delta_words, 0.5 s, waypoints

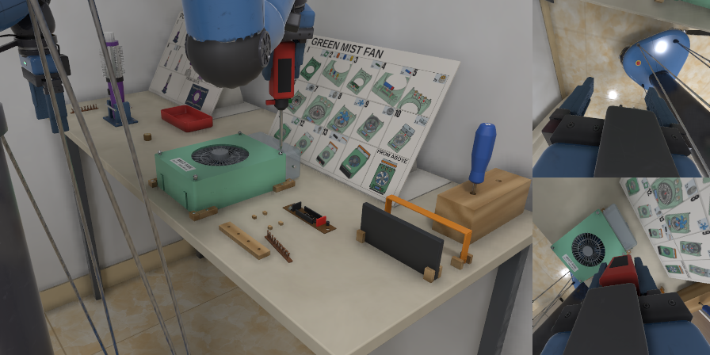R 28 206 931, -7 97 25, 97 0 26, 46. L -406 284 875, 0 100 0, 61 0 -79, 94. Base. Camera 451, 0 42 91, 100 0 0

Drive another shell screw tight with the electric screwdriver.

R left 25 up 23 away 33 cw 3 close 18 L near 1 B500500500
